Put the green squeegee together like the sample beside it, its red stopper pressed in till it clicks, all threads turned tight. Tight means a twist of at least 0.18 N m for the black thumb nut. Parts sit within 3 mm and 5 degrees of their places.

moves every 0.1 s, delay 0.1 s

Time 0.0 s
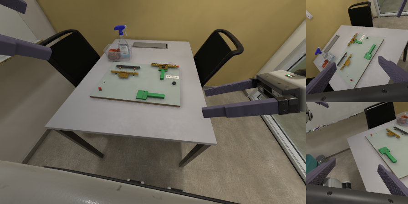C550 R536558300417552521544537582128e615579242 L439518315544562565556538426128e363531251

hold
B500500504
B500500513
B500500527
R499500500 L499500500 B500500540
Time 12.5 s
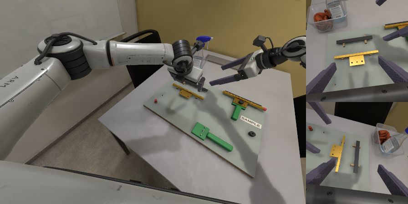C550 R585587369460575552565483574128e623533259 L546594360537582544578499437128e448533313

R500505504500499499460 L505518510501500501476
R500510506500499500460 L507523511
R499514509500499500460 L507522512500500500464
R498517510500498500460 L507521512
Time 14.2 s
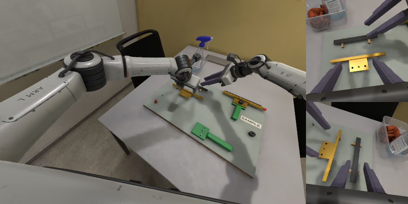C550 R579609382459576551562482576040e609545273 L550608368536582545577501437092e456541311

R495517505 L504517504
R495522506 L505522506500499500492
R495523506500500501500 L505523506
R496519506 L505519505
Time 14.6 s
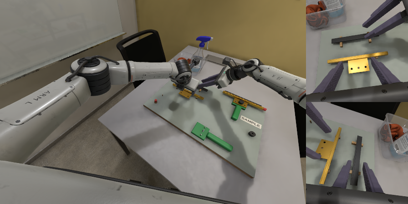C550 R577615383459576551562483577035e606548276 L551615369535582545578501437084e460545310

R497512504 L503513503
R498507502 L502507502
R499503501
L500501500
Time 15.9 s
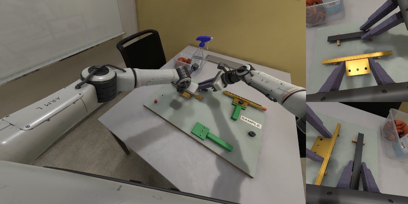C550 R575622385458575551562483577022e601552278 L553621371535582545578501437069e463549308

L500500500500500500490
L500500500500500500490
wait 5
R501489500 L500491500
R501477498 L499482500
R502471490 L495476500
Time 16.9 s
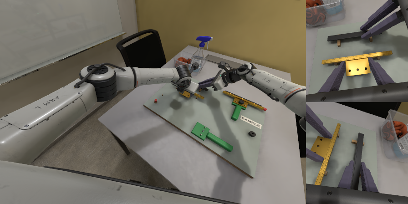C550 R576618385458575551562483576021e601552278 L553619371535582545578501437069e463548308

R505474480500499500500 L490475500
R508475468500498500500 L482473499500498500500
R510475458500498500500 L474471498e471479509
R510474454500497501500e536480459 L470470498500498500500e467478506
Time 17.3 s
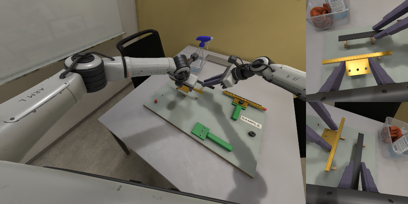C550 R578607375458575551561482577021e614544269 L547608370535582546579501439069e456542311

R510474453499497501500 L470470499499498500500
R511474453499497500500 L471470499499498500500
R511476453499497500500 L470471498499497500500
R510475455 L472472499500497500500
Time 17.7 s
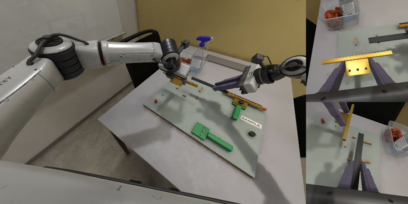C550 R583596354457575550559482579021e627536250 L534594370534582547581500441069e442533313

R509476457499498501500 L475474500
R505478463499497501500 L481481499500499500500
R499482473 L488488499
R489488490 L495495500
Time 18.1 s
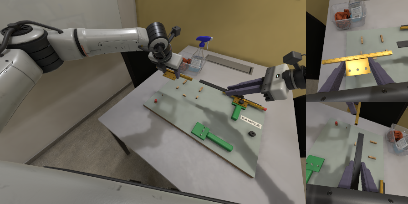C550 R586586337455575548557482581021e634533233 L524585369533582548582500443069e431528313

R481493504500499500500
R480497510
R486499509
R494500505
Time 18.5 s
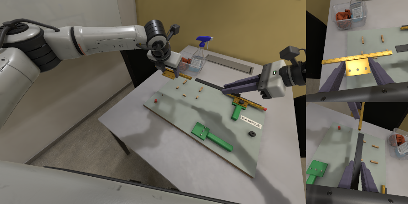C550 R579583338454575547556483581021e633533234 L523584369532582548582500443069e430527313

R498500502 L500500500
hold
R500500500
hold
R498500501499500500500
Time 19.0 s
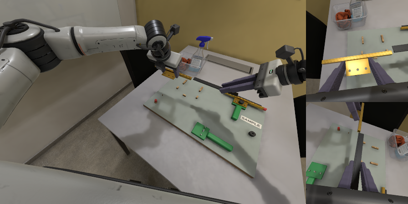C550 R578583339454575547556483581021e633533236 L523584370532582548582500443069e430527313

R496500502498499501500
R495500503
R495500503
R495500503
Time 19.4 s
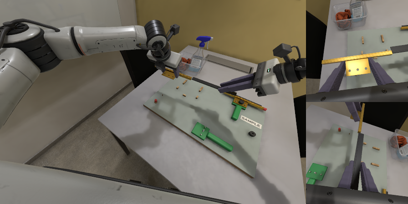C550 R576583340453576546555485582021e632532238 L523584370532582548582500443069e430527313

R496500503
R497500502
hold
hold
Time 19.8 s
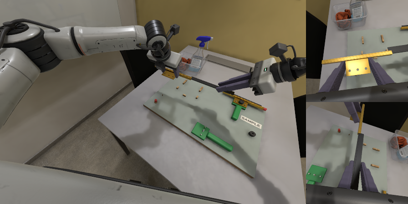C550 R574583341453576546555485582021e632532239 L523584370532582548582500443069e430527313

hold
R497500502
R493500505
R486500510e495494513
R481500513e493494518
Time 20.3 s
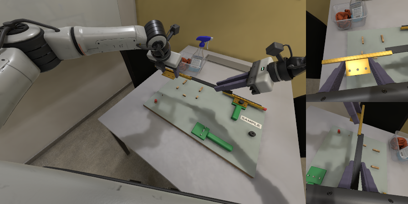C550 R572583342453576546555485582021e631532241 L523584370532582548582500443069e430527313

R478500515
R477500516
R477500516
R477500515
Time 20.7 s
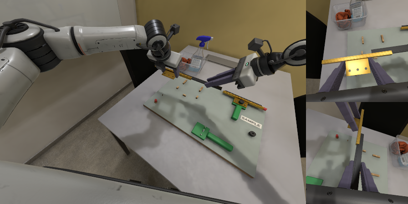C550 R562583349453576545555485582021e628530250 L523584370532582548582500443069e430527313

R478500515
R480500514
R485500511
R490500507500500500510
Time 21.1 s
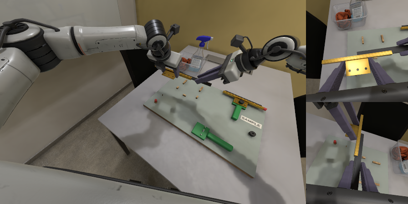C550 R553583355453576545555485582021e623530259 L523584370532582548582500443069e430527313

R495500503500500500509
hold
hold
hold
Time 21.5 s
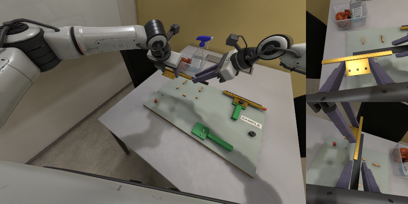C550 R551583357453576545555485582030e621530261 L523584370532582548582500443069e430527313

hold
R501498500
R502489499
R505481496499500501500
R513485487497500502500
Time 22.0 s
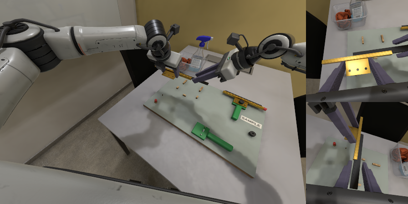C550 R552581357453576545555485582030e621529261 L523584370532582548582500443069e430527313

R523495478494501504500
R529500472493501505500
R528502472492501505500
R521502478494500504500
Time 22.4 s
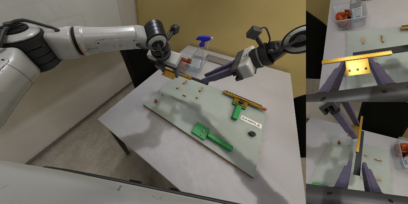C550 R561578348450576541557493582030e626529253 L523584370533582548582500443069e430527313

R514504487496500503500
R506510494e502501496
R501517498499500500500e500501500
R499520500
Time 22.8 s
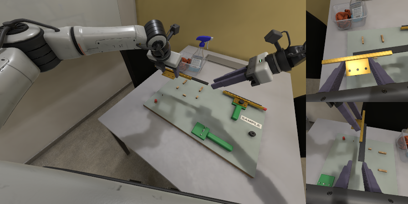C550 R567580342446576536557501582030e629531247 L523584370532582548582500443069e430527313

R498519501
R494512504
R488505508
R479501514
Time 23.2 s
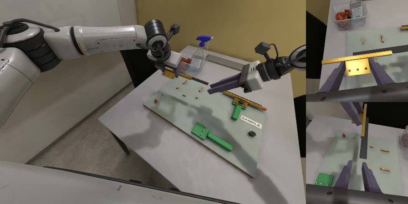C550 R566587342447577536557501582030e629533248 L523584370532582548582500443069e430527313

R473500519
R471500521
R471500520
R475499517
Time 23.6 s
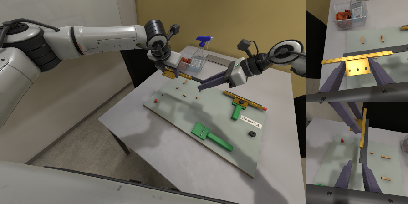C550 R555587350447577535557502582030e623532258 L523584370532582548582500443069e430527313

R479499514
R484500511
R489500508
R494500504
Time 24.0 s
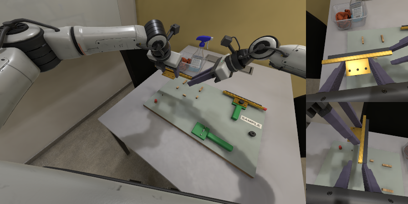C550 R546587356447577535557502582030e618532266 L523584370532582548582500443069e430527313

hold
hold
R504498497
R508497494 L499500499500499500500
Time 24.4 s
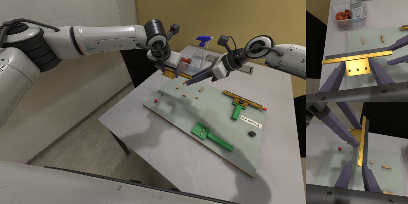C550 R544587357447577536557501582030e616532267 L523584370532582548582500443069e430527313

R508498491500502500500 L492500498500497499500
R502502490499504499500e506493492 L481500497499495498500
R484510493499507499500 L466500494498491495500
R466518497499510498503 L454500491498488493500
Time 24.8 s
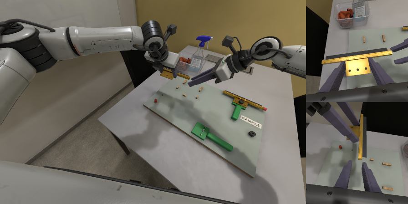C550 R547587354448577537560502580030e619531264 L519584369532581549585499447069e426527312

R456523498498512498500 L448501490498487492500e450500484
R454522499499513498504 L448501489498486493500e452501481
R455522499499513498500 L448500489497486493500e455503478
R455522500498513498500 L448501489497486493500
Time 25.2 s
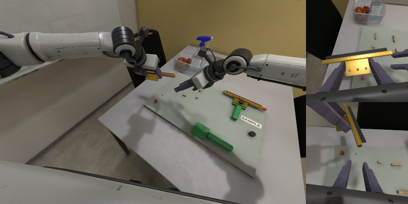C550 R530596353457579543572501569034e612528272 L498584365531579553593487464069e406528306

R456523500498514499500 L447501490498486492500
R458521499499513499500 L447501490498486492500
R468516499500510499500 L448501490497486493500
R479510500500507499500 L452501490497487494500
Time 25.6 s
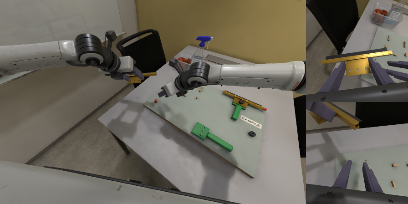C550 R511606353468581549584500554034e595529284 L475584360529577557596475485069e386531293

R491505500 L463501492498490495500
L475500495499493497500
L488500498
L497500499500499500500
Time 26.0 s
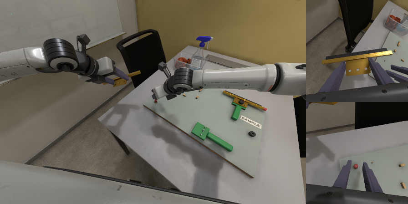C550 R505609353472582551587499549034e589531288 L458585357526577559594467501069e375533280

R500500500 L500500500
hold
R500501500
R499506502
R497512504499500500496
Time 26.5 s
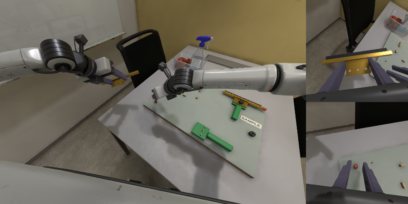C550 R505609353472582551587500549034e589532287 L457585356526577559594467502069e375533279

R496520505
R496525506
R497521506e491512503
R498513504e494505502
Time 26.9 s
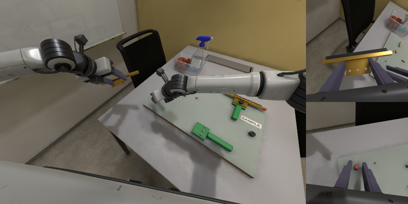C550 R503618355472582549587500549030e586537289 L457585356526577559594467502069e375533279

R498507502
hold
hold
R500500500500500500470
hold
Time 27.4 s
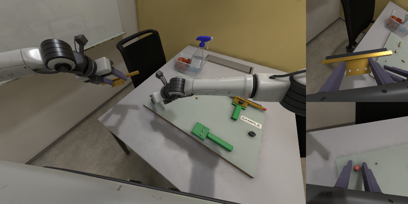C550 R503621356472582550587500549030e584539289 L457585356526577559594467502069e375533280

hold
hold
hold
hold
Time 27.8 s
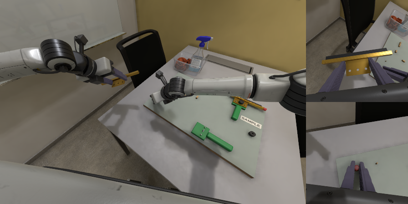C550 R503621356472582550587500549013e584539289 L457585356526577559594467502069e375533279

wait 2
R501491500
R502480499501499501500
R509470498503494504500
R516464497506488507500
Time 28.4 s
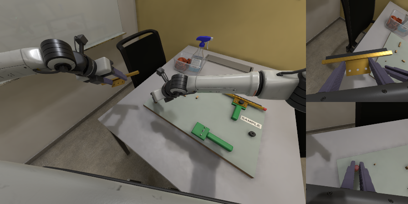C550 R503615355470581550586501551013e585536289 L457585356526577559594467502069e375533279

R519461497507485510500e544484477 Le500501500
R520460496507485510500e524490486 L501500500500500499500e500497500
R520460496506485509500e537488473 L507501499500501497500
R521460495507485510500 L516501499500503494500
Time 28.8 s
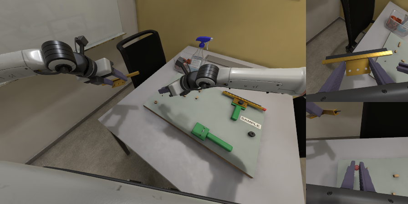C550 R512599354450571549573505568013e602531280 L458586356527576559594466502069e375534279

R521459495507485510500 L529502498499505489500
R520460495507485509500 L540502497498506485500
R520461495507485509500 L544503496498507484500e506504509
R520460494507485510500 L544503496498507483500
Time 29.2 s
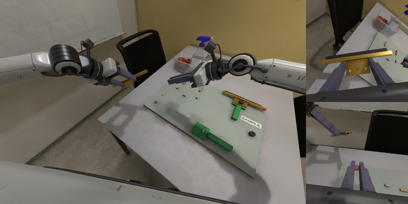C550 R521580352430558543556506582013e616533268 L472586355544571554586450496069e376535281

R519460494507485510500 L545502495498507482500
R517462495508485509500 L544502495498507483500
R513465495507486508500 L543502496499507483500
R508469497506488508500 L541501496499507484500e512512512
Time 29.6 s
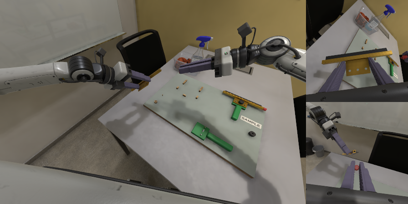C550 R529563350415543532536503593013e621541262 L491587353566559546570430489069e380539286

R495480500504491506500 L532501496499505488500e511507511
R483490504503495503500 L521501498499503492500e507506507
R479498505502498501500 L509500499
R482501505 L502499499500501498500
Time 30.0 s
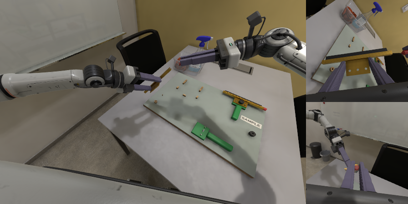C550 R526556350409535523525500597013e617543265 L503588352578548540557419486069e385543290

R490502502
hold
hold
hold
hold
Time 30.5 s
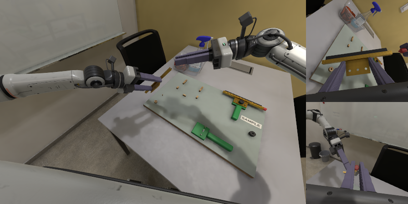C550 R522556351409534524525500597013e615543267 L503587352579547540556418486069e385543291

hold
R497504500500499499500
R494507500
R493508501500499499500
R495507501
R496506501
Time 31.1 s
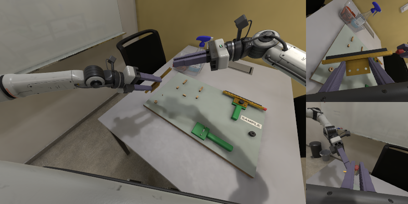C550 R520558351409535523524499597013e614544269 L503587352579547540556418486069e385543291

R497505501
R497505501
R497505501
R498503500
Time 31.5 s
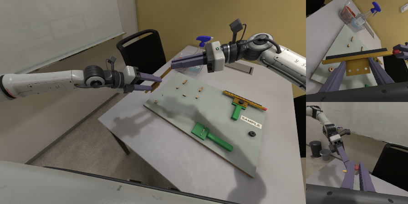C550 R519561352409536522524499597013e613545269 L503587352579547540556418486069e385543291

hold
hold
R498503501
R495507501
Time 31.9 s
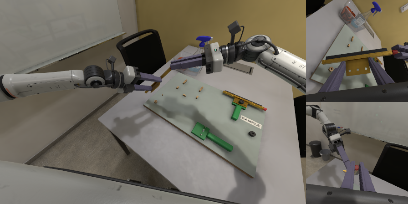C550 R518562352409536523524499597013e613545270 L503587352579547540556419486069e385543291

R494509501
R493511500
R491512500
R491513500
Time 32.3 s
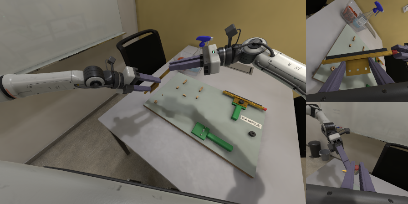C550 R517564353409535523524499597013e612547270 L502589352577549540557419488069e384543290

R492511499
hold
hold
R491512498
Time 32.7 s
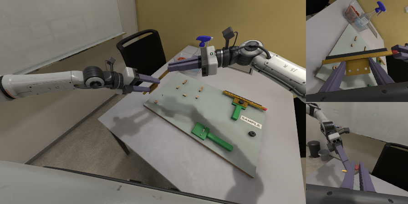C550 R516565353409535524525499597013e612548270 L501590352577550541558420489069e384544290

R489515499
R487518499 L510488498
R487518498
R488517497
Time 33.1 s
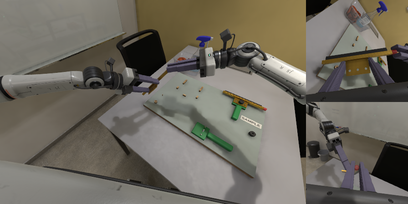C550 R515567354409534524525499597013e611549271 L500591353576551541559420490069e384544290

hold
hold
hold
R493508495
R497502494
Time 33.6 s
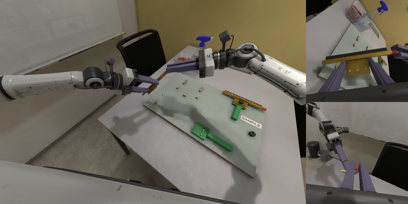C550 R515567354409534524525499597013e611549271 L500592353575551541560420490069e384544290

R500498494e502492500
R501496495
R503494496
R505493496500499499500
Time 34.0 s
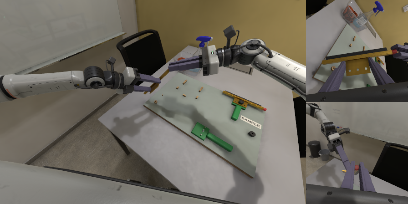C550 R517564352409535523524499597013e612546270 L502589352578548540557419487069e384544290

R504494497
R503495498
hold
hold
